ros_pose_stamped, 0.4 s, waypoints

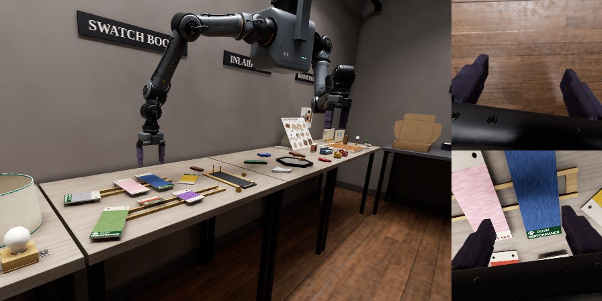R -25 -696 112, 0 1 -100, -19 98 1, 86. L 389 -45 309, 0 0 -100, 0 100 0, 94. Base. Camera 991 -999 382, -81 55 -20, 55 83 6
right_pose: {position: {x: -0.0249, y: -0.6962, z: 0.1122}, orientation: {x: 0.096, y: -0.995, z: -0.003, w: 0.001}}
right_gripper: {position: 0.0860}
left_pose: {position: {x: 0.3894, y: -0.0447, z: 0.3085}, orientation: {x: 0.000, y: -1.000, z: 0.000, w: 0.000}}
left_gripper: {position: 0.0940}
base: {forward: 0.0000, left: 0.0000, turn_left: 0.000}

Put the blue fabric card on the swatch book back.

right_pose: {position: {x: -0.1148, y: -0.6943, z: 0.0793}, orientation: {x: 0.111, y: -0.994, z: -0.003, w: 0.001}}
left_pose: {position: {x: 0.3895, y: -0.0445, z: 0.3084}, orientation: {x: 0.000, y: -1.000, z: 0.000, w: 0.000}}
